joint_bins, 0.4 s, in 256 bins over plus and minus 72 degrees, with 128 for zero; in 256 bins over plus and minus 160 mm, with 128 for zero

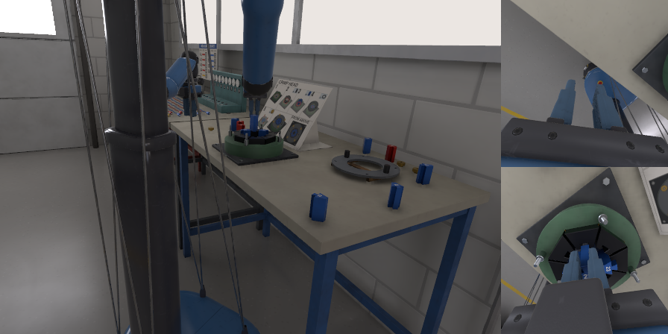R joints -34 29 77 0 -106 -5, 518 74 147, 0 0 -100, 63 -78 0, 14. L joints 20 2 114 0 -115 158, 409 335 131, 0 0 -100, -4 -100 0, 28. Torso joints 830. Base. Camera -624 -652 402, 79 51 -34, 55 -83 4

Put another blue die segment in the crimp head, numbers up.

128 128 126 128 130 128 20 128 128 128 128 128 128 77 128 128 128 128
